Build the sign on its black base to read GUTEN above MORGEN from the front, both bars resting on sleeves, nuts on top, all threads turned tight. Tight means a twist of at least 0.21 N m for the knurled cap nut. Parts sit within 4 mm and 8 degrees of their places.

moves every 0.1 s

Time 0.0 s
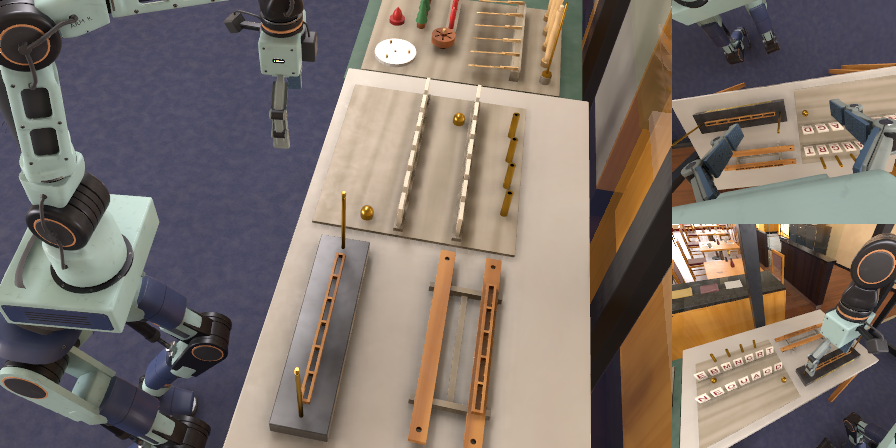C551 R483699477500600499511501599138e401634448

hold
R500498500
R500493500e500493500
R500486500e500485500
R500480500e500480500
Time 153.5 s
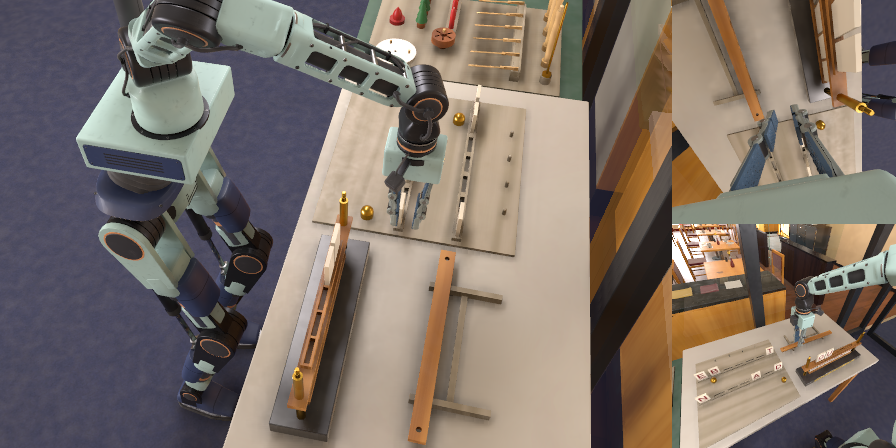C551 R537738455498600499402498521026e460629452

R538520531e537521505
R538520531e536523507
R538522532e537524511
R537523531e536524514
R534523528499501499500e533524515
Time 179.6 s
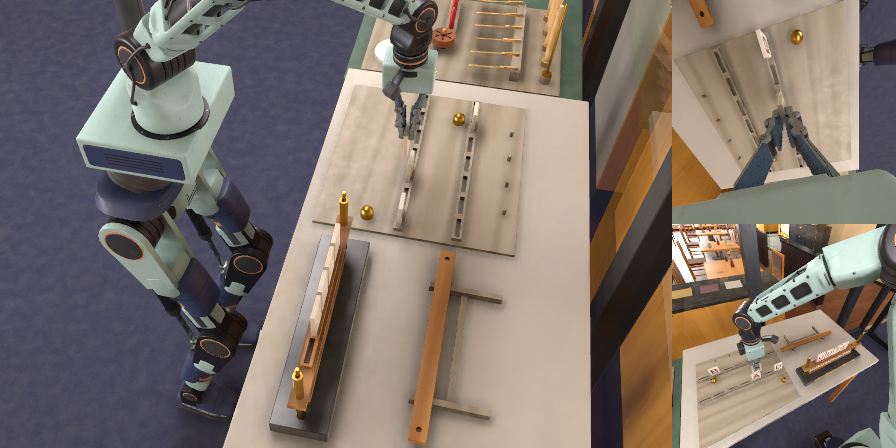C551 R541742513505600501402505522007e473624471

R486489447
R485490446500500499500e466493478
R485490445
R485491446500499499500
R485492446
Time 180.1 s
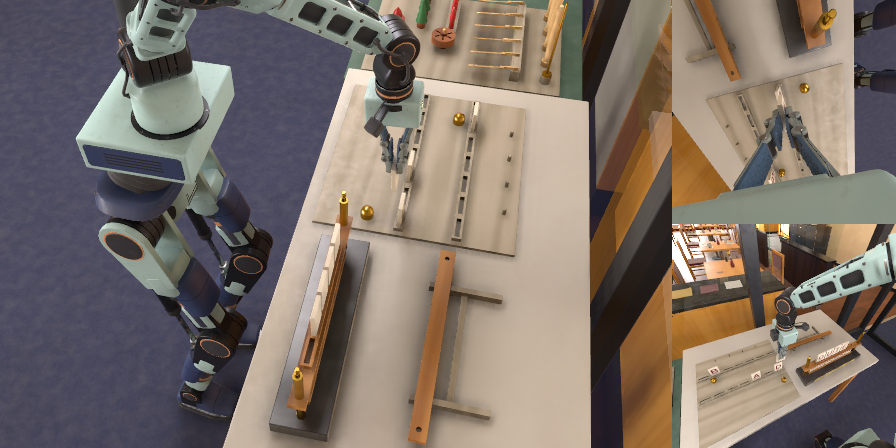C551 R531735481507600501402507521007e454619460

R485492447500500499500
R485492446501500499500
R485492446501500499500e471506482
R485493445500500499500e473507483
R485494446500500499500e476507485
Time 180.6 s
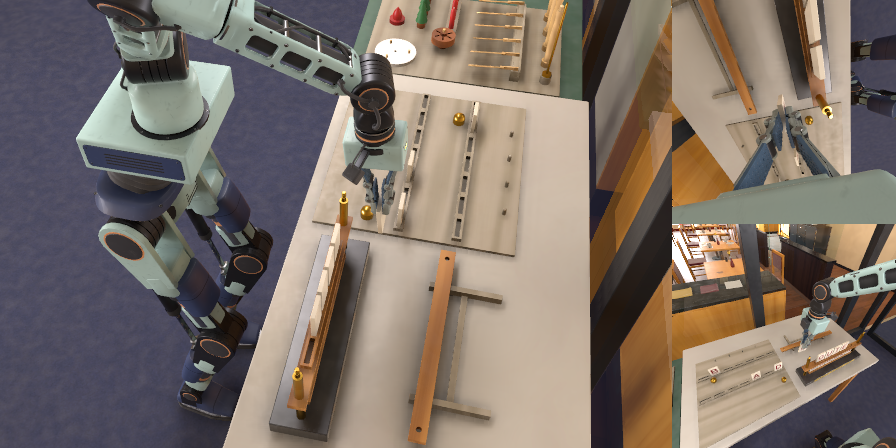C551 R522731452509600503402508521007e438621451

R484495446500500499500e477509485
R483496447500500499500e478510486
R483496446500500498500e480511486
R482497446e481513486
R482499448500500499500e484515486
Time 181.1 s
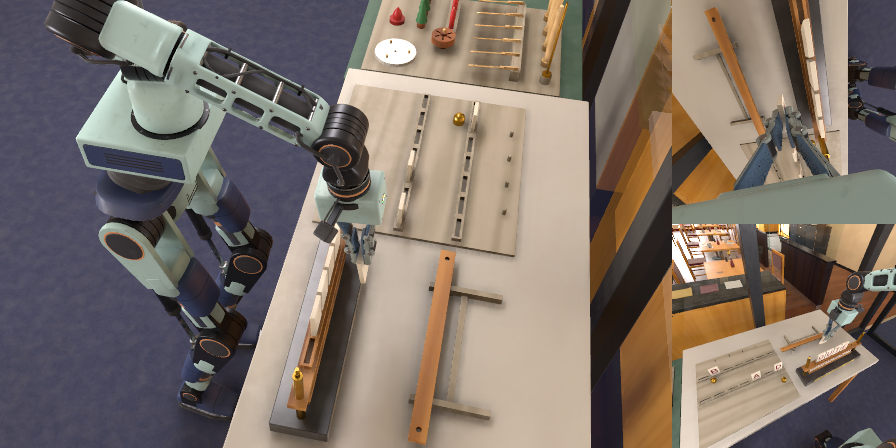C551 R513729423512599505403510520007e426628443

R480500448e485515486
R477502448500500499500e485515487
R472507452e483516488
R468511458499501499500e481515490
R467514473
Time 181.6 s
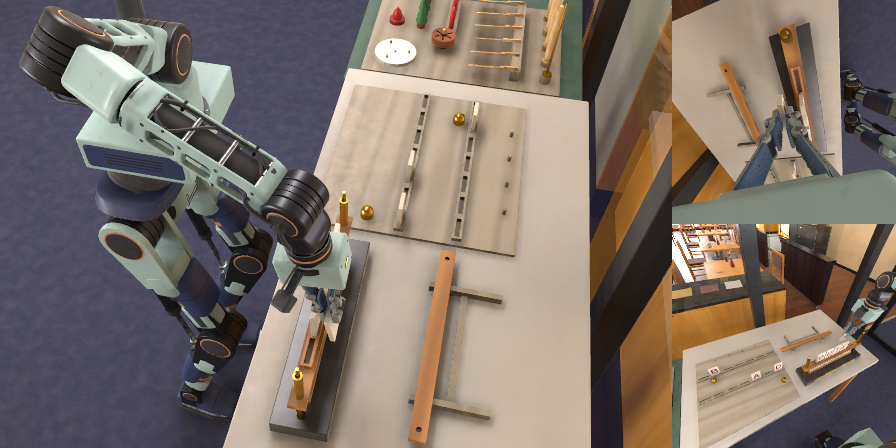C551 R499731397513599506403512521007e417637436

R470515488
R482511497
R494504499
hold
hold
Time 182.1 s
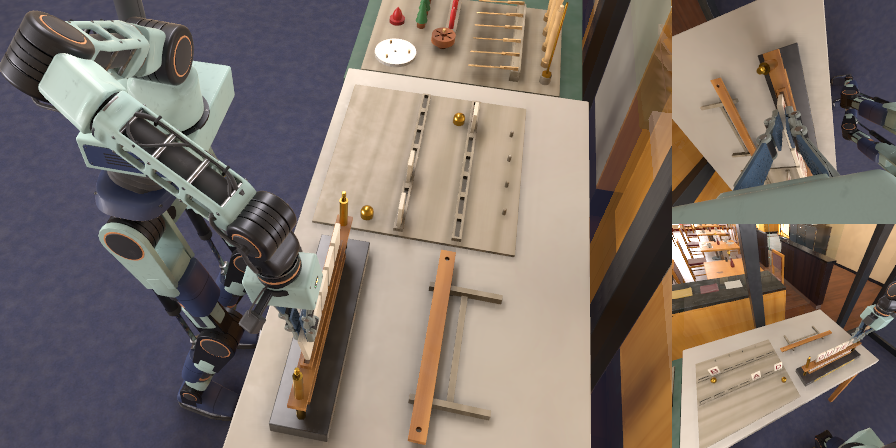C551 R491736394513599505403512521007e412637436

R500503500500499500500
R500506500
R499505499
R498502499
R498501499
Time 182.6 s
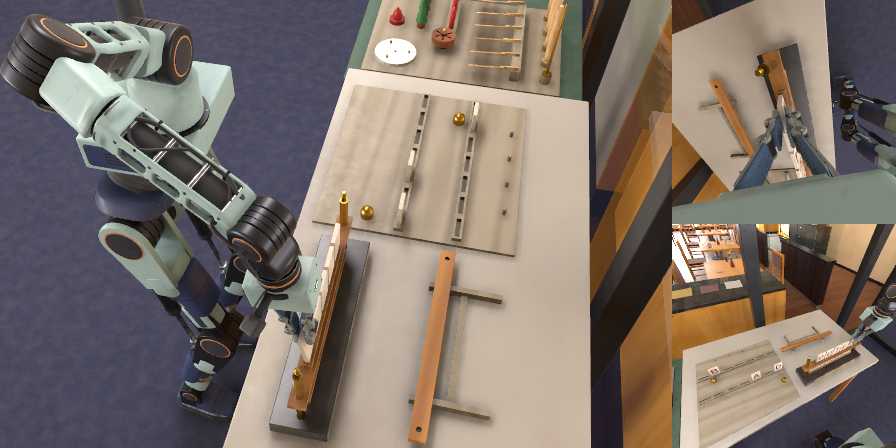C551 R490737394513599505403512520007e412638435

R499501499500500501500
R500502500499500502500
R502502501498500505500
R504503501497500508500
R506504502497500509500
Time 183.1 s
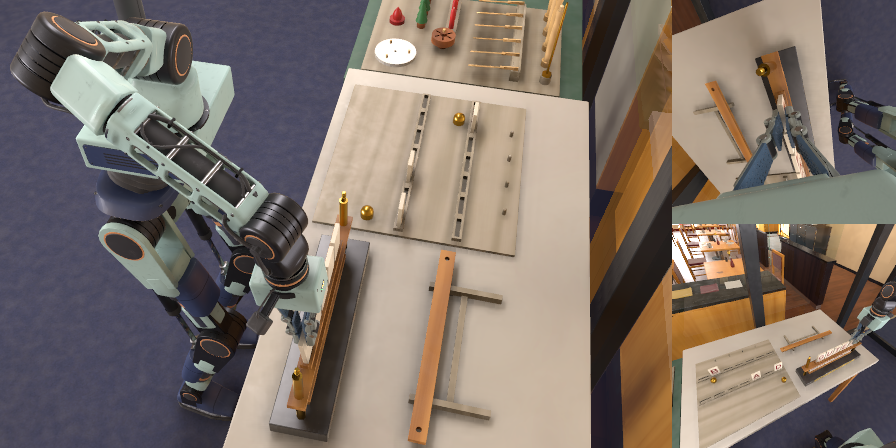C551 R491738394507600503402506520007e417637435

R505505502497500508500
R503504502498500506500
hold
R501500500
hold
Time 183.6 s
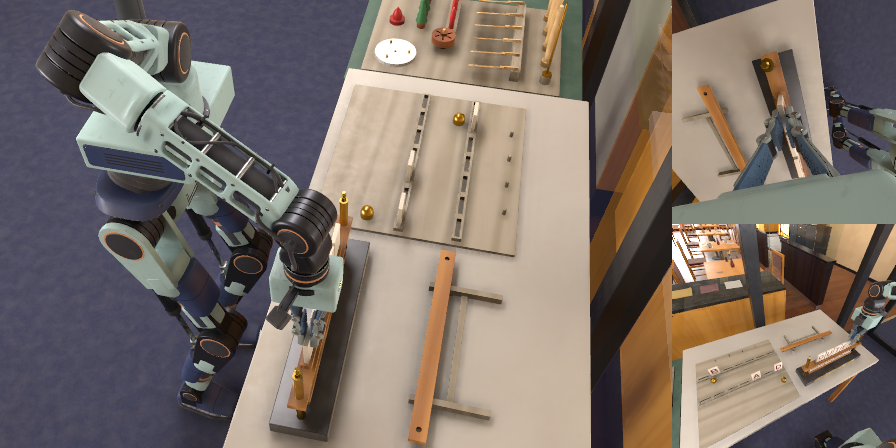C551 R492740394498600500402498520007e424637435

hold
R500500500500500500519
hold
hold
hold
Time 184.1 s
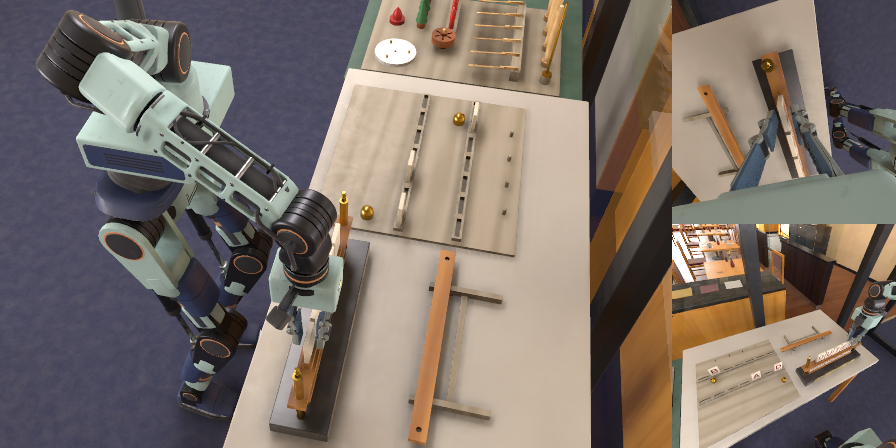C551 R492740394498600500402498520026e424637435

hold
hold
R500493501500500500526
R501485501
R504479502499500500500
R510478503
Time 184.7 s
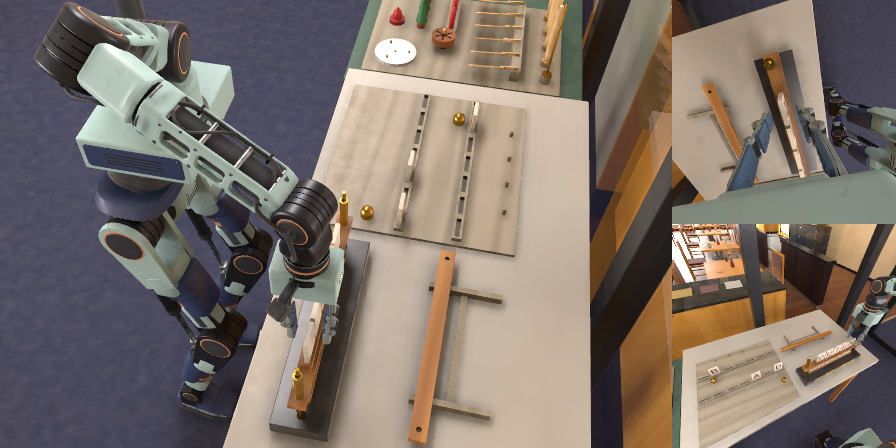C551 R493736395498600500402498520044e424634437

R523482507496500501500e515494505
R536491510493500502500
R545502513490501502500
R547511514488501502500
R545520514486500503500
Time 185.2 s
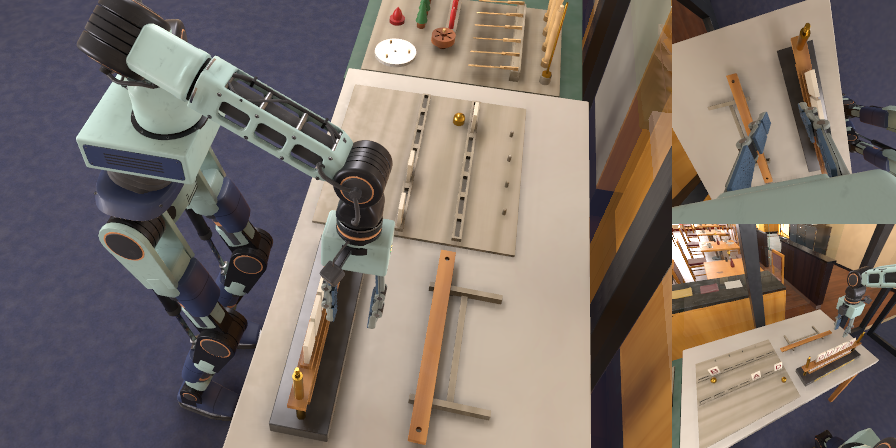C551 R512731400495599485402498521052e439632440

R542526513486500503500e547510507
R540532513486500502500e547515506
R537536512486501502500e548518508
R534538512486501502500e549522510
R532539513486500502500e548526512
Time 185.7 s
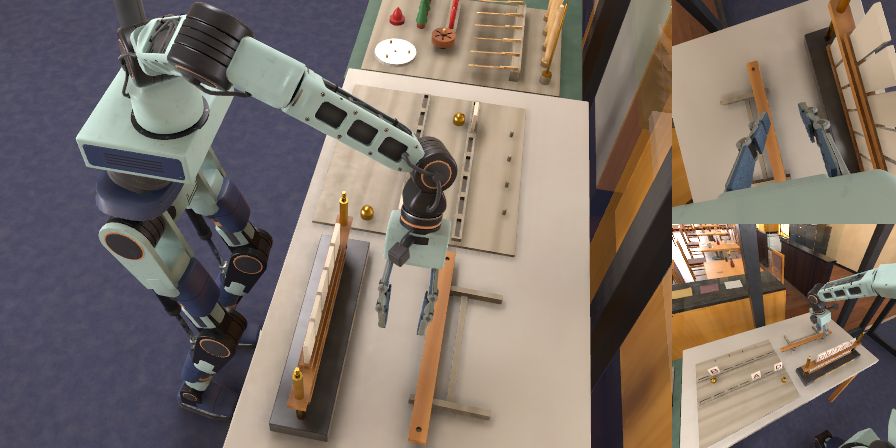C551 R531746405490592463403498522052e466641444

R530538513488500502500
R529536513490500501500
R524528511493500500500
R516518508
R507509503
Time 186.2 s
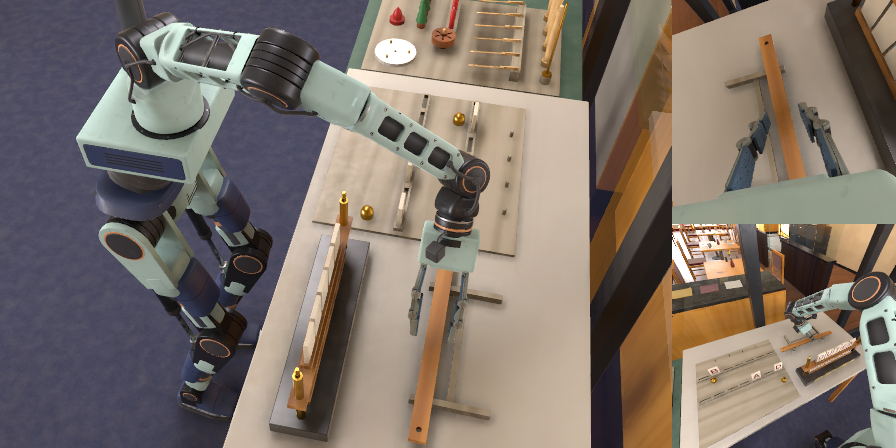C551 R547764412487584447403500523052e485655451

R502503501500499500500
hold
hold
R501508503
R502515506500501500500
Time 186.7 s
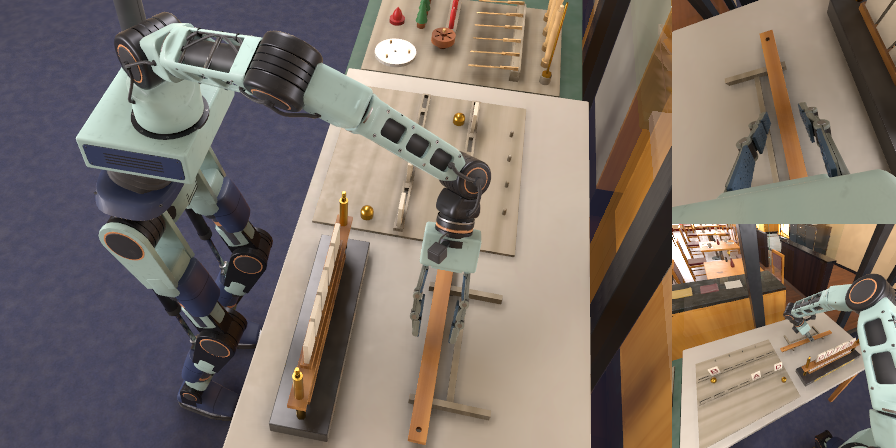C551 R548766413488584447403500522052e486656451

R502520505
R501519501e504514498
R500513500
hold
hold
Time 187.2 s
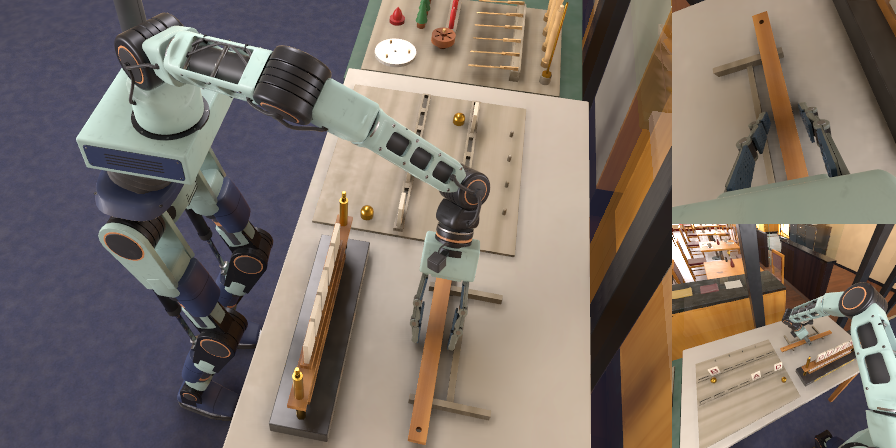C551 R549773414487584447403500523052e488662451

hold
R500500500500500499460
R500500500500500500460
R500500500500500500460
R500500500500500500460
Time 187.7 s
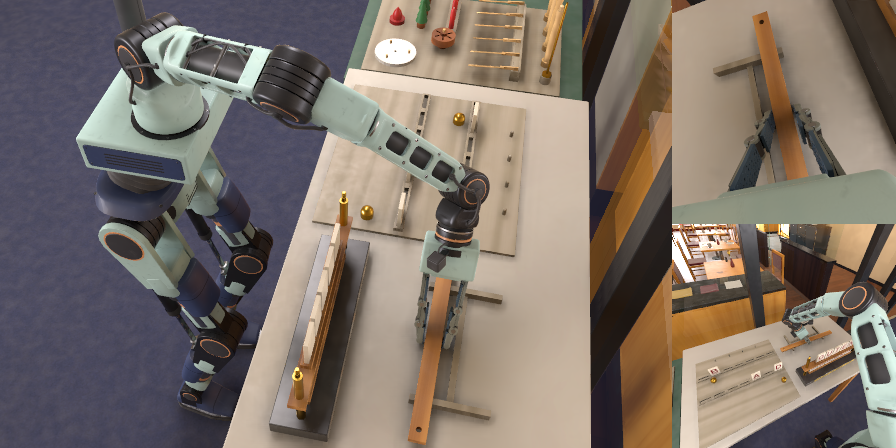C551 R549773414487584447403500523030e488662451

hold
R500500500
R500499500
R500492500
R499483500
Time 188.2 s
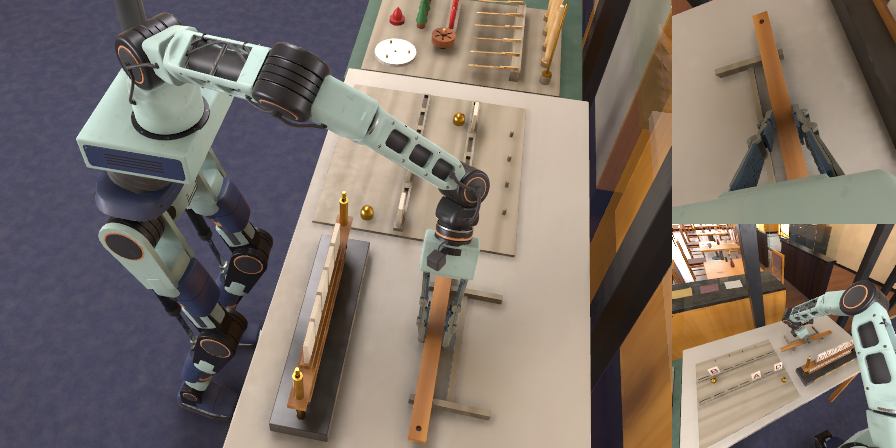C551 R549771414487584447403500523029e488661451

R492473500
R483466500
R473460500e472462497
R467457501501499500500
R464456501
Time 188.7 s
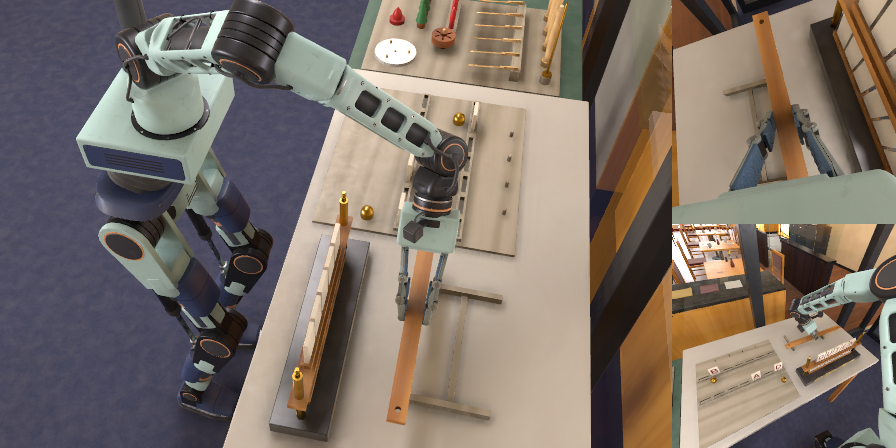C551 R538754414489584447402501522029e476643451

R463457501
R463459501500500501500
R462459501e462464514
R460461501500500501500
R460466500
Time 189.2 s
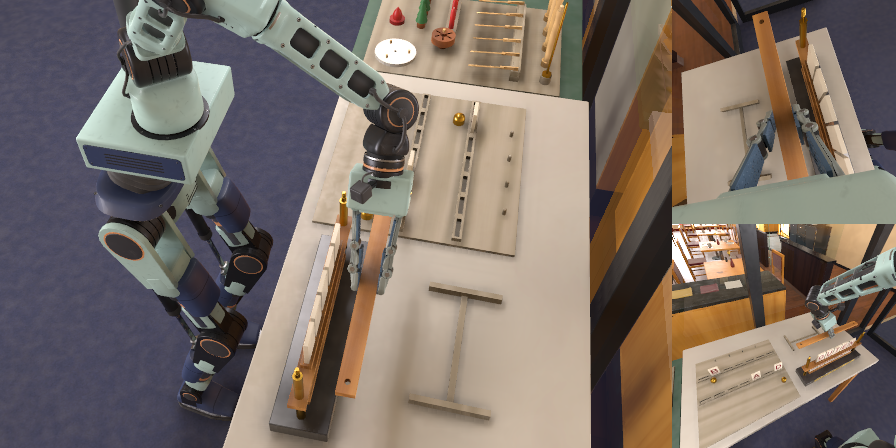C551 R515730415489584447402501521029e455621459

R467478501
R476490501
R487497500
R495499500500500501500
hold
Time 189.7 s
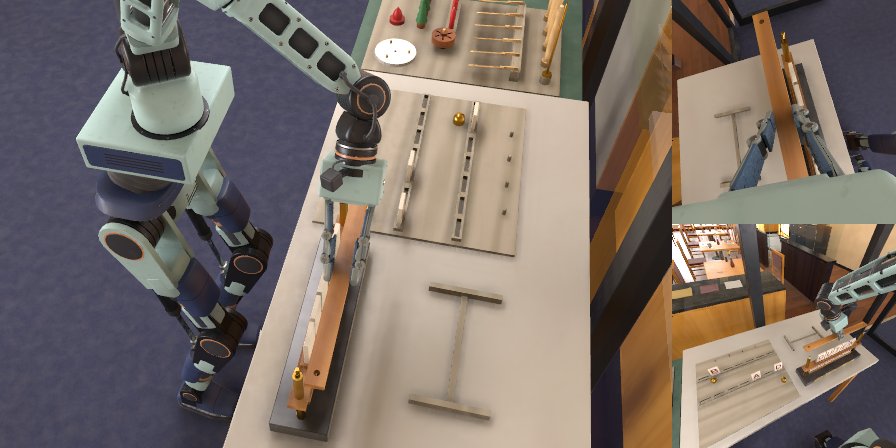C551 R506726416488584447402500521029e446613466

hold
R492500505
R483501510
R480503511
R484506509
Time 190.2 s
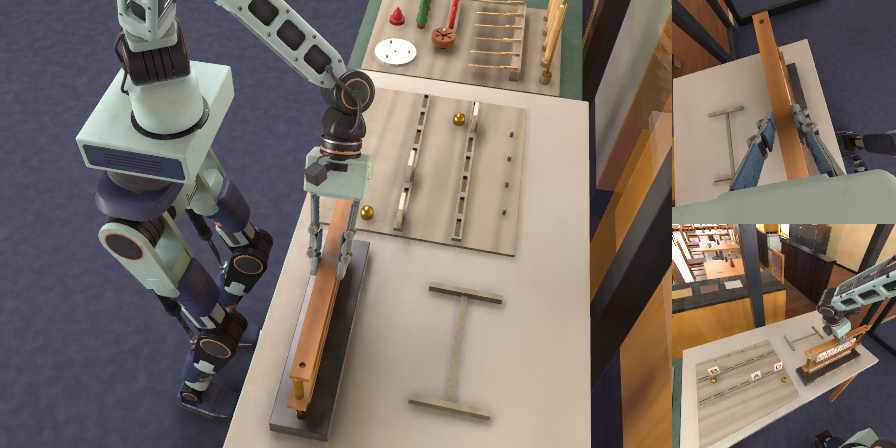C551 R499727420489584447402500521029e444611470

R491507505501500501500
R497506502e500503494
R500505500
R500504499
R500504500
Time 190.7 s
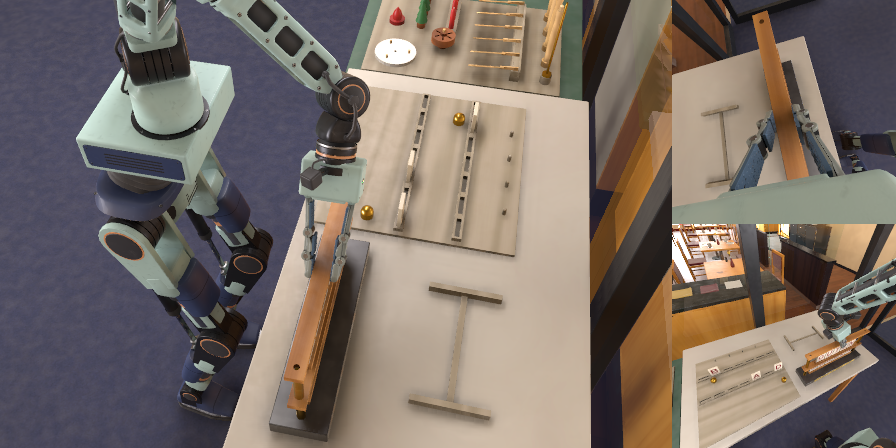C551 R498730420488584447402499521029e443611468

R500504500
R500503500
hold
hold
R501502500
R502505500
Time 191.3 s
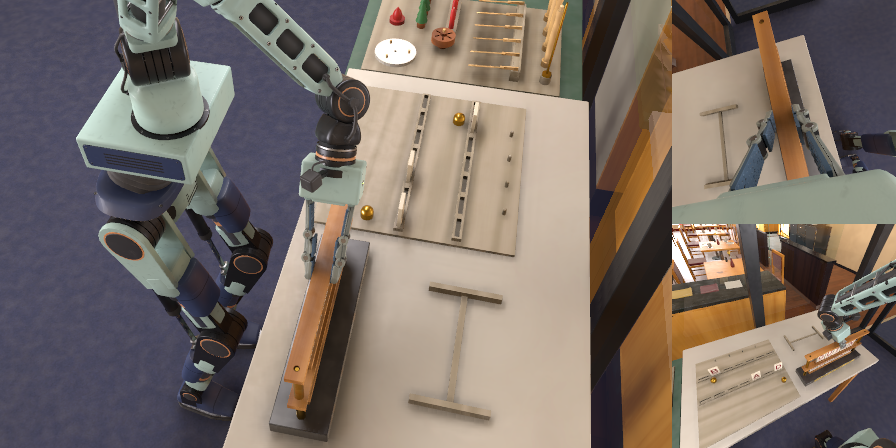C551 R498731420488584447402499521029e444612467

R502505500
R501503500
R499501500
R497502500
hold
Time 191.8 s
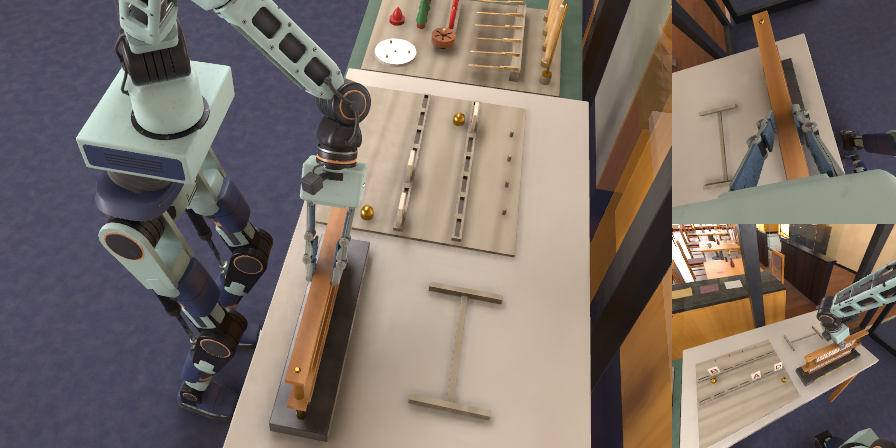C551 R498733420488584447402499521029e445612466

R498501500
R500501500
R502502500
R501504500
R500504500
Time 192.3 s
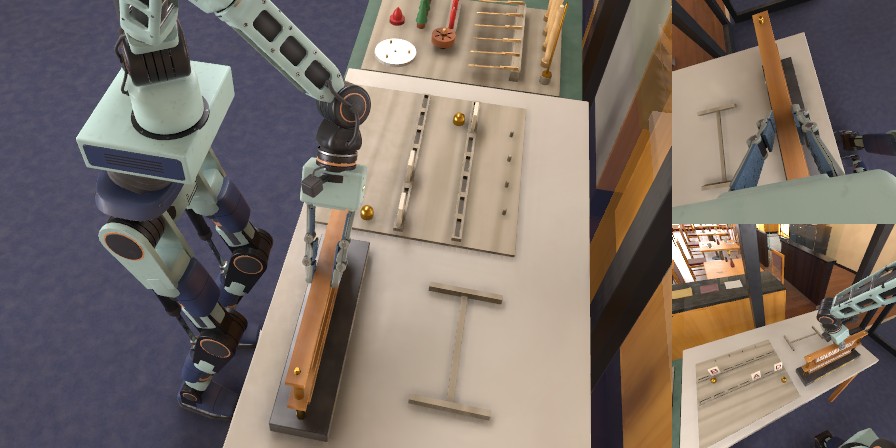C551 R498734420488584447402499521029e446613466

R499503500
hold
R500500500
hold
R500500500500500500521
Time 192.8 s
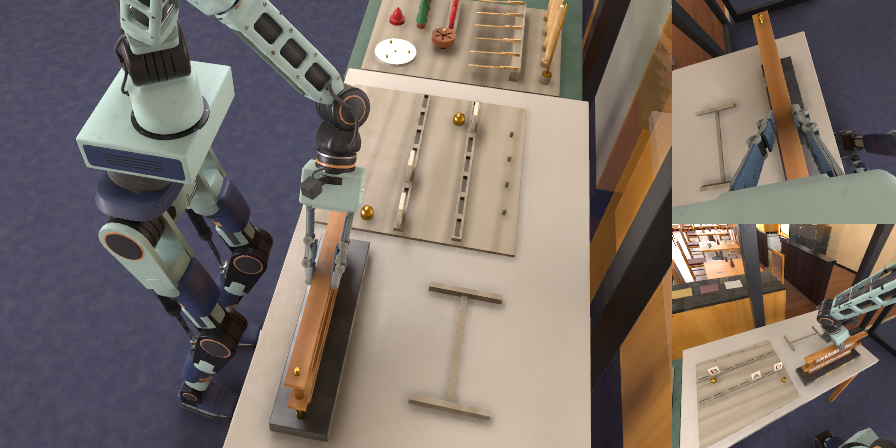C551 R498735420488584447402499521029e446613465

hold
hold
hold
hold
hold
R500491500
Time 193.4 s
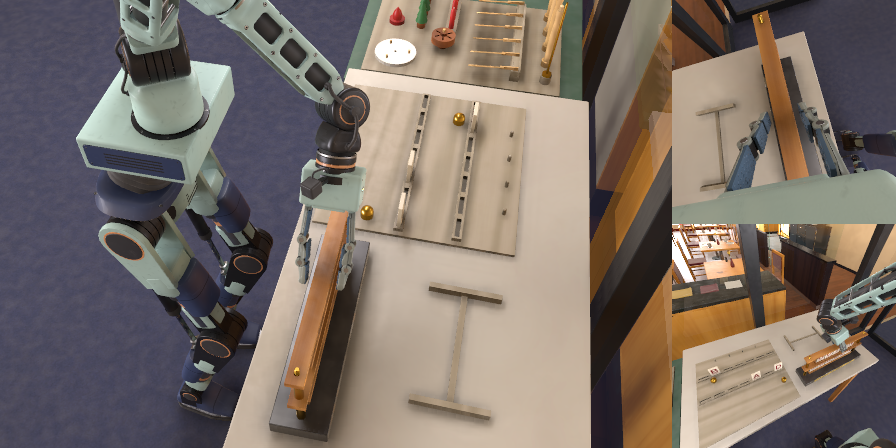C551 R498735420488584447402499521050e446613465

R502483502
R507479509501500500500
R515480516502498501500
R525484527505494503500e504499503
R533490538508490504500e509504496
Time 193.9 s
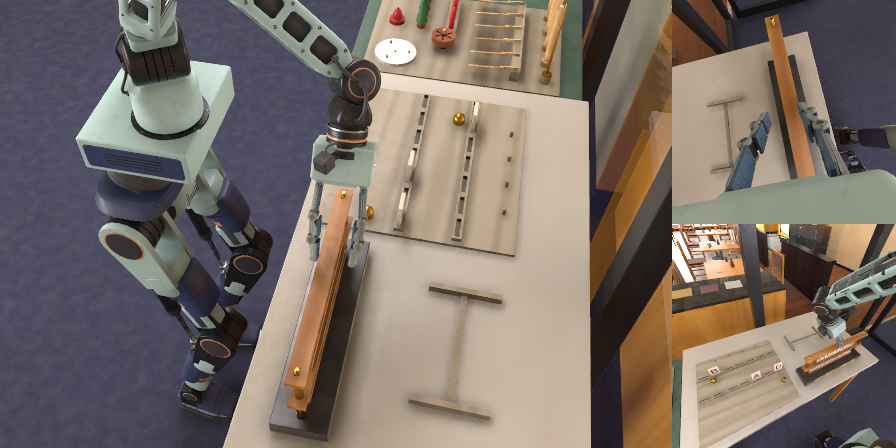C551 R503726425489585449402498518050e445610470

R535498543511488504500e513508491
R535503545512486505500e516511488
R532508545512485504500e518514486
R529513546512485503500
R523518548512485503500
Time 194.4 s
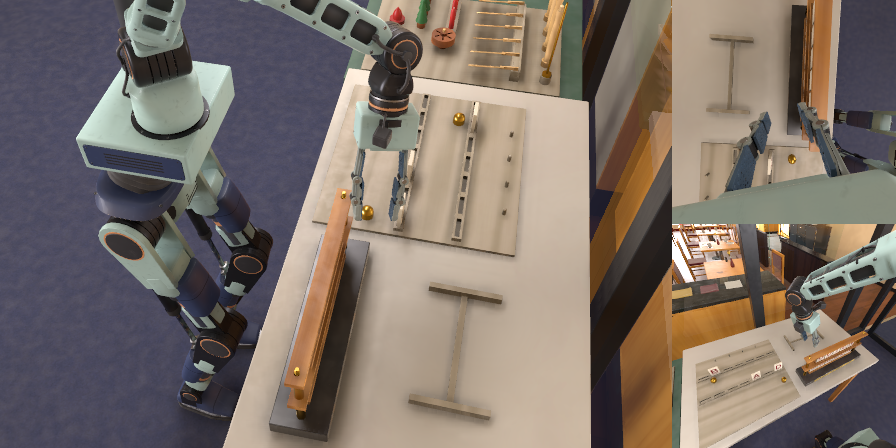C551 R522727451492594467401488489050e454616464

R518523548512484502500
R510529546512484501500
R502534544512484500500e512519483
R494538540512484499500
R488542535512484499500
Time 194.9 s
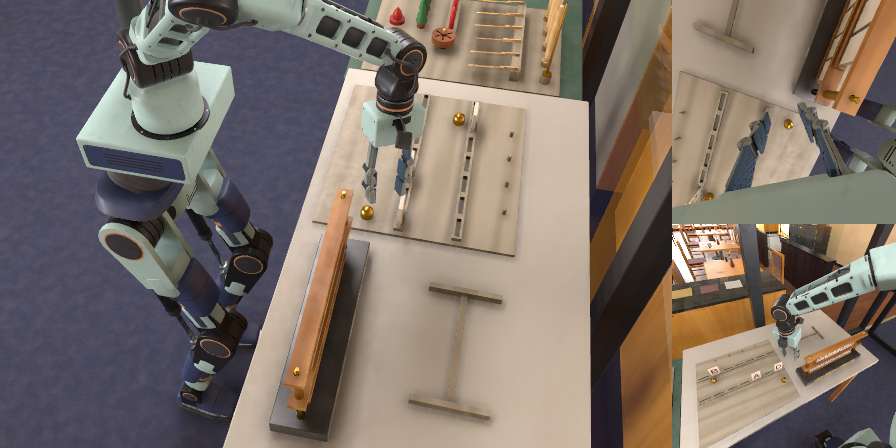C551 R527742473496599484408490461050e462626457

R485544530511486499500
R485544526509488499500
R488536518505493499500
R492526512502497499500e511514495
R496514506e506509496
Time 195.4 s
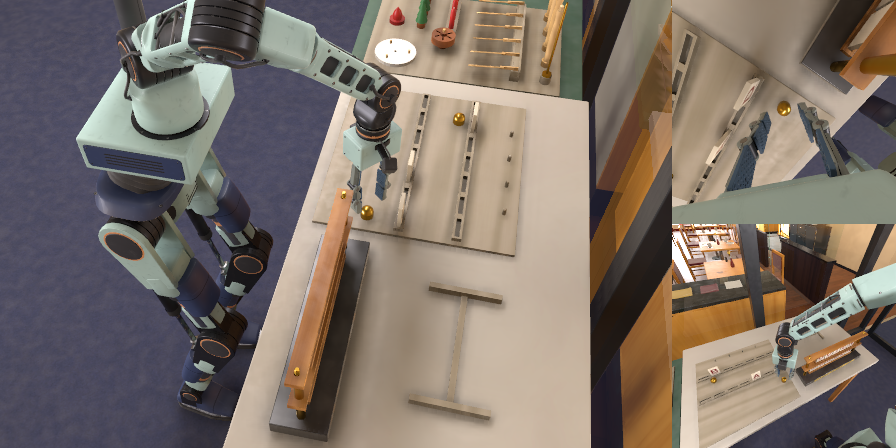C551 R521764487499600497419498442050e468636451

R499504502501500500500e502503498
hold
hold
R500508499
R500516499
